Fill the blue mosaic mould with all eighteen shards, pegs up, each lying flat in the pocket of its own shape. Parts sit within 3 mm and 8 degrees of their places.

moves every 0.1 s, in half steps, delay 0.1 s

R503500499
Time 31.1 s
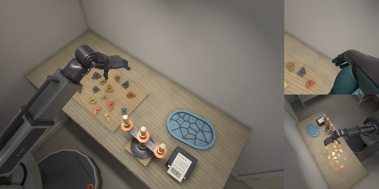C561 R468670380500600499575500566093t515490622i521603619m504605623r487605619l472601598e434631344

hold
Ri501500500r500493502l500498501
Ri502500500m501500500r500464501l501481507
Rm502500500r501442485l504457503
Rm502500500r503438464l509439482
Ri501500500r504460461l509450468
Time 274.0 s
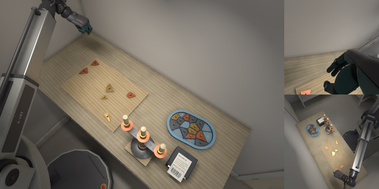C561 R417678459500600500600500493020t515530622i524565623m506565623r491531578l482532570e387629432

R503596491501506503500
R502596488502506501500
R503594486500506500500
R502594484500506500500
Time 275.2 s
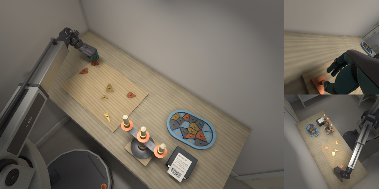C561 R417727453500600500599500484020t515530622i524565623m506565623r491531578l482532570e387674429

R503500499
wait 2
R500510500
R496520499
R496530499
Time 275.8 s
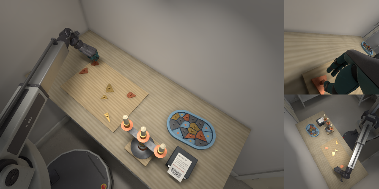C561 R417728453500600500599500484020t515530622i524565623m506565623r491531578l482532570e387675429

R499534497
R501528498
R502520501
hold
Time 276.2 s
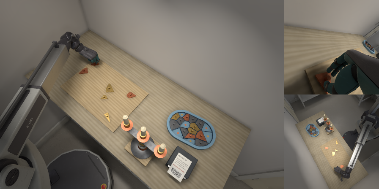C561 R416735452500600500599500483020t515530622i524565623m506565623r491531578l482532570e386681428

R503502499
Rt500502500m500498500
Rt500505500i500496500m500495500
hold
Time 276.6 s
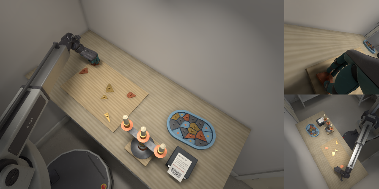C561 R416736452500600500599500484020t515530622i524565623m506564623r491531578l482532570e386682428

Rt500505500i500496500m500495500
Rt500504500i500496499m500495500
Rt500504500i500496499m500495500
Rt500499500m500495500
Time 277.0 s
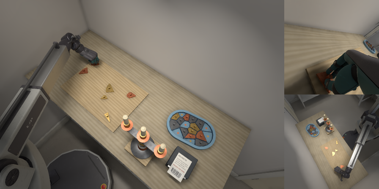C561 R416736452500600500599500484008t515535622i524559622m506558623r491531578l482532570e386682428

Ri500501500m500500499
Ri500501500
hold
Rt500501500
Ri500503501
Rt500505499i500504501m500499500r500499498l501500499
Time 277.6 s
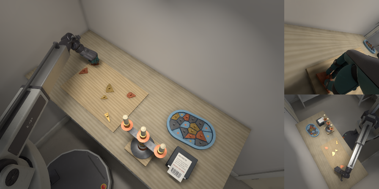C561 R416736452500600500599500484009t515535622i524561622m506558622r491531578l482532570e386682428

Rr500499496l501499497
Rt500505499i500501500m500498500
Ri500499500m500497499r500499496l501499497
Rr500499496l501500498
Rm500497499
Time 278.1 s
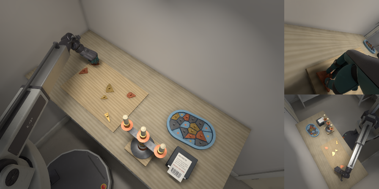C561 R416736452500600500599500484007t516538622i524562623m506557623r492530575l482531567e386682428

Ri500499500r500500497l501500499
R502496501m500496499
R502484501t500503499i500499500
R504468499
R510442501500496500500
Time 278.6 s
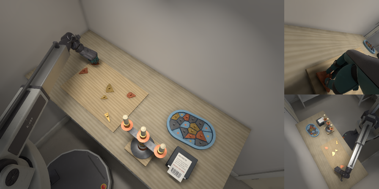C561 R416735453500600500599500484006t516538622i524561623m506556623r492530572l483531565e386681429

R520416505500494500500
R538410507500488500500
R555412511500482500500
R562412511500480500500
